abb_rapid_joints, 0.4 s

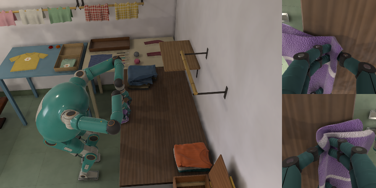R joints 124 58 -73 123 90 -90 -89, 452 -72 819, 18 0 -98, -98 -3 -18, 6, tips 0 -17 144, 12 7 148, -12 5 146. L joints 125 56 -75 119 -89 90 92, 461 58 821, 17 0 -99, 99 2 17, 3, tips 0 17 145, 12 -3 147, -12 -3 146. Torso joints 290. Base. Camera 565 -1330 2170, 1 74 -67, 100 -6 -5
T_ROB_R: MoveAbsJ [123.9,58.5,-73.3,123.1,89.7,-89.9,-88.8], vmax, fine, tool0;
T_ROB_R: g_MoveTo 5.5;
T_ROB_R: Set_thumb [0.0,-16.8,144.1];
T_ROB_R: Set_index [11.5,6.9,147.6];
T_ROB_R: Set_middle [-11.5,4.8,145.9];
T_ROB_L: MoveAbsJ [125.4,55.9,-74.6,119.0,-89.2,89.5,92.2], vmax, fine, tool0;
T_ROB_L: g_MoveTo 3.0;
T_ROB_L: Set_thumb [0.0,17.3,145.3];
T_ROB_L: Set_index [11.5,-2.8,147.0];
T_ROB_L: Set_middle [-11.5,-2.8,146.4];
Set_torso [289.8];
Set_base [0.0,0.0,0.0];

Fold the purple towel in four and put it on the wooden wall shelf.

T_ROB_R: MoveAbsJ [122.0,56.7,-73.1,113.8,87.5,-89.7,-96.9], vmax, fine, tool0;
T_ROB_R: g_MoveTo 0.0;
T_ROB_R: Set_thumb [0.0,-1.9,138.0];
T_ROB_R: Set_index [11.5,-8.6,140.2];
T_ROB_R: Set_middle [-11.5,-6.0,140.6];
T_ROB_L: MoveAbsJ [124.4,54.4,-75.3,109.7,-90.9,88.7,84.2], vmax, fine, tool0;
T_ROB_L: g_MoveTo 0.0;
T_ROB_L: Set_thumb [0.0,-1.0,137.5];
T_ROB_L: Set_index [11.5,11.3,139.3];
T_ROB_L: Set_middle [-11.5,9.6,140.2];
Set_torso [291.3];
Set_base [0.1,0.2,0.0];
